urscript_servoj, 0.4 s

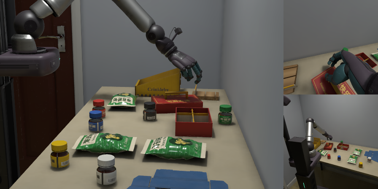R joints -21 53 -26 90 40 0 28, 710 3 123, 32 28 -91, 67 -74 2, 30, tips 15 24 124, 24 69 125, 6 70 125, -10 40 66, -21 39 60. Torso joints 725. Base. Camera 473 -1602 458, 2 97 -24, 100 -2 0
servoj([-0.3594, 0.9215, -0.4616, 1.5646, 0.6912, 0.0047, 0.4891])
rq_move(174)
set_thumb([0.015, 0.024, 0.124])
set_index([0.024, 0.069, 0.125])
set_middle([0.006, 0.070, 0.125])
set_ring([-0.010, 0.040, 0.066])
set_little([-0.021, 0.039, 0.060])
set_torso([0.725])
set_base([0.000, 0.000, 0.0000])

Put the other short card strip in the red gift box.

servoj([-0.1289, 0.9381, -0.0274, 1.4134, 0.4449, 0.0192, 0.2539])
set_thumb([0.015, 0.023, 0.124])
set_little([-0.021, 0.039, 0.059])
